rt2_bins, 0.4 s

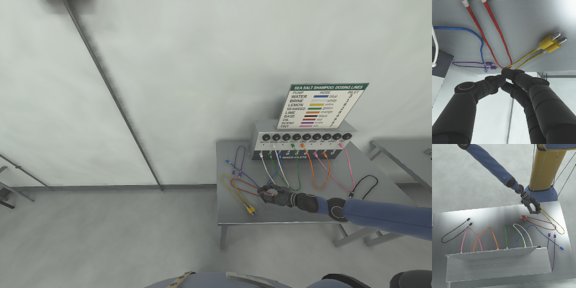R 568 -282 964, 57 57 -59, -76 64 -13, 0, tips 0 -8 174, 15 4 177, -15 4 177. Base. Camera 137 -11 1749, 73 -1 -68, -1 -100 -1

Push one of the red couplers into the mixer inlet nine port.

0 127 120 128 103 151 135 206 128 112 129 128 145 129 128 145 129 128 128 128
